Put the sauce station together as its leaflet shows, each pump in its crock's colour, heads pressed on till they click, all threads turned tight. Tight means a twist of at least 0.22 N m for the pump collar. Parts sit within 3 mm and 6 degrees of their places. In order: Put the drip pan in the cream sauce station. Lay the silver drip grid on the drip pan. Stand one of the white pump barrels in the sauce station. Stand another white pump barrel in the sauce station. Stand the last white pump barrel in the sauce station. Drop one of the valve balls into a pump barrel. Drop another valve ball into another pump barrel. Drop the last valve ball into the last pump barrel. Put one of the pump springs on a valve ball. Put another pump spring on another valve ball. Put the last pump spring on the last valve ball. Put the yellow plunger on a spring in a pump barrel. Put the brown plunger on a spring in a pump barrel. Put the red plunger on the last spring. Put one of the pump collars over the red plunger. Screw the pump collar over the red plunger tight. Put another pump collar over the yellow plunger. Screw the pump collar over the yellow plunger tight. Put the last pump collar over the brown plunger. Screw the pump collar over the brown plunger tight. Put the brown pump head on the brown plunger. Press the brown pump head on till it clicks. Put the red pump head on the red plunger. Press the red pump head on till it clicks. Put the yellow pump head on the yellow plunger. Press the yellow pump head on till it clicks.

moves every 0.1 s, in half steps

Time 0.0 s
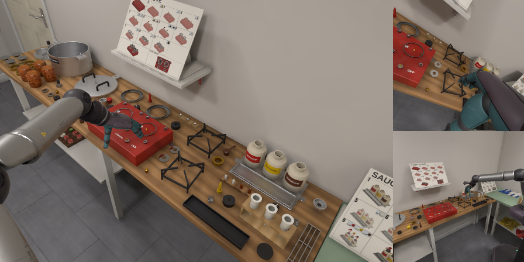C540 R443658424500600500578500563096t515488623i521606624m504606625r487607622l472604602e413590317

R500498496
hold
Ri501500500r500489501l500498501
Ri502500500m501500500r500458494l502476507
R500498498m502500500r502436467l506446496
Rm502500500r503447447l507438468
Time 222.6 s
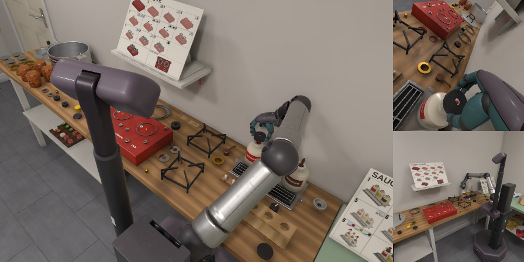C540 R580688469500600500423500564046t515516624i524576625m506577625r490543556l478542551e564627376

R500514498
R498514498
R500512498
R500512498
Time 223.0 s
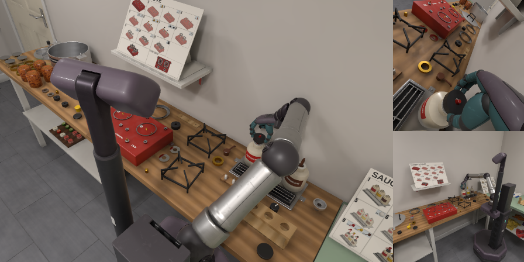C540 R580690469500600500423500564046t515516624i524576625m506577625r490543556l478542551e564627376

R500512496
R500514496
R498514496
R498514496
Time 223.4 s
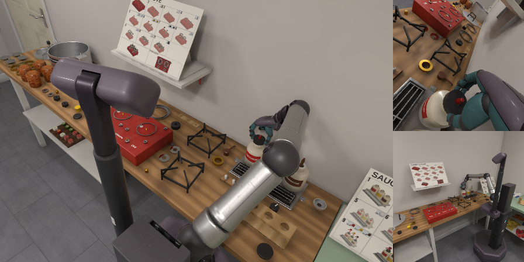C540 R580692469500600500423500564046t515516624i524576625m506577625r490543556l478542551e565628376

R500512496
R500510498
R500510498
R500510498
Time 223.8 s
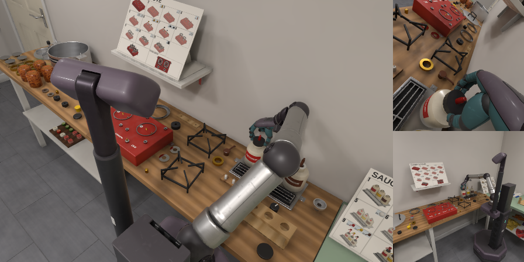C540 R580695469500600500423500564046t515516624i524576625m506577625r490543556l478542551e565628376

R498510498
R500508498
hold
R498502498
hold
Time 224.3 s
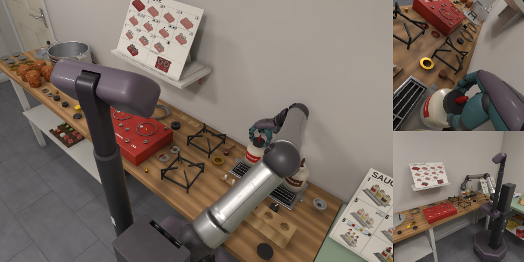C540 R580696469500600500423500564046t515516624i524576625m506577625r490543556l478542551e566629376

hold
Rt500510499i500496500m500495499
R500500498500508500500t500504500i500498500m500498500
R500500498500546500500t500501500i500499500m500499500
R498500498500592500500t500501500
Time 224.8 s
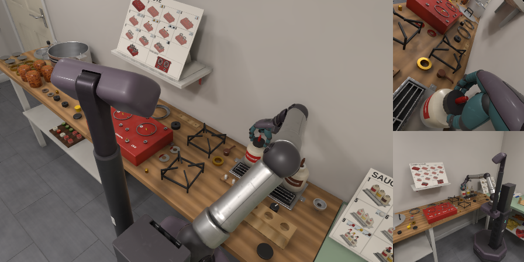C540 R580696469500600500427500568048t515514625i524576626m506577626r490543556l478542551e565627375

R498500496500628500500m500499500
R498500496500644500500r500497510l501497509
R500498496500642498500t501507499i500497499m500497499l501497508
R502498496502634498500t502512499i499495500m500494499r500499505l501499504
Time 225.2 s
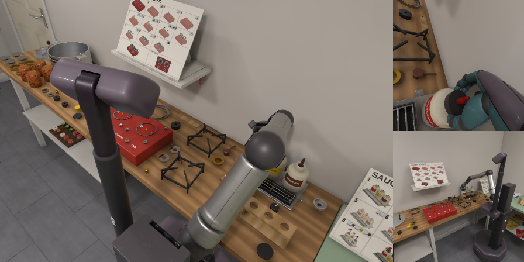C540 R580697469500600498497502600047t514515624i524576625m506577625r490540564l479539558e549613369

R502496496502624498500t502513498i499494499m500493498r500500497l501501498
R502496496504616498500r500500497
R502496496502610498500t501511499i499493499m500492498r500500497l500500498
R500496496502610498500t501510499r500501497l500500498
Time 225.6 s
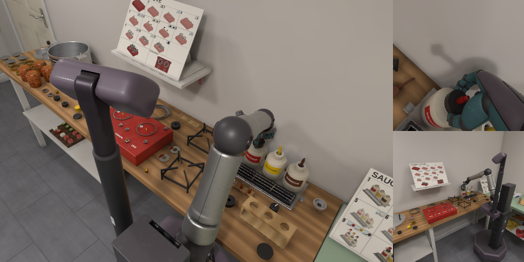C540 R580697469499600499557501582046t515516624i524576625m506577625r490541561l479540555e529607375

R500496496500614498500l500500498
R500494496500622498500
R500494496498632496500r500501498l500501498
R500494496498640496500
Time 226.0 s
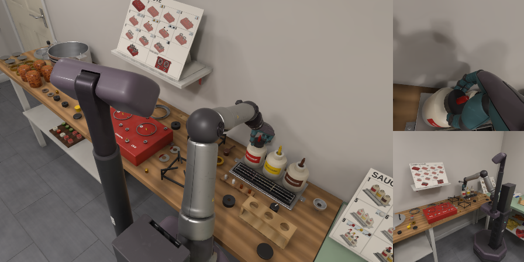C540 R580697469498600500595502531046t516516624i524577625m506577625r490542558l478541553e512610387

R500494496498632496500t499509499i499493499m500493499r500501498l500501498
R498494496498614496500t499507499i499495499m500495499
R498494496498576496500t500503500i500499500m500499500r500500501l500500501
R498496496500534498500t500499500i500502500m500501500
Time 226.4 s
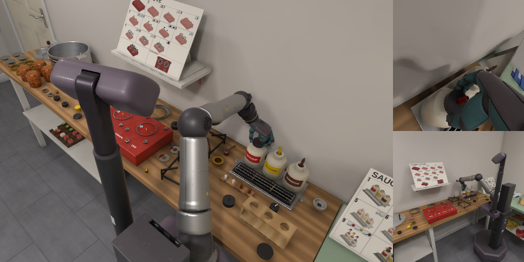C540 R580697469500600500597500476047t516515624i524576625m506577626r490542557l478541551e505621401

R498496496500470500500t500497500i500504500m500504500
R500498496500414500500t500495500i500505500m500505500
R500500498500374500500t500495500i500505500m500506500r500498503l501498502
R498500498500358500500t499497500m500503500r500498504l501499504
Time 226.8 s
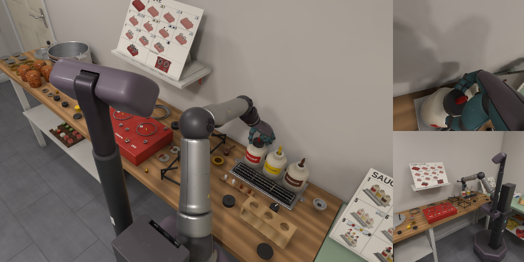C540 R580697469499600500600501505056t516511625i524582625m506582626r490542558l478541553e506615395

R498500498502362500500r500498504l500500503
R498496498502374498500r500499503l500500503
R498494498504384498500r500500502
R500494498504390496500r500500502
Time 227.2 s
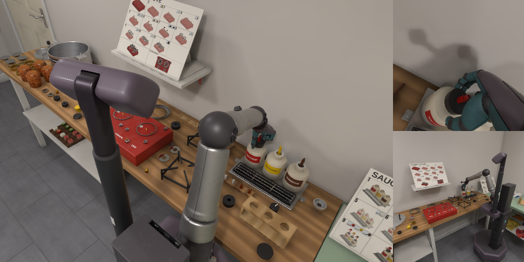C540 R580698469499600498572502569059t515510624i524583625m506584626r490540563l478540557e520608380

R500492498504392498500r500500502l500500502
R502494498504390498500r500500502
R502492500504380500500
R502492500504370500500r500501501l501500501
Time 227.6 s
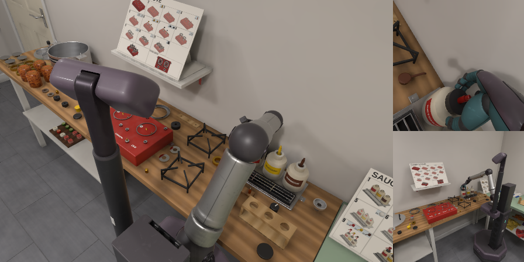C540 R580698469500600498513502599059t515510624i524583625m506584626r490540565l478540559e539609371

R502490500504358502500l501499501
R502490498506354502500
R502492496504366504500
R504496496504388504500t500505500i499495500m500495500
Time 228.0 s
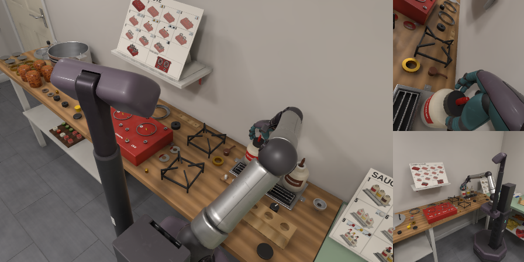C540 R580697469501600499449501586059t515510624i524583625m506584626r490540566l479539560e560621371

R502498496502424502500
R500500496502458502500t500505500i500495500m500494500
Rt500504500i500496500
R500498496i500499500m500498499l500500499
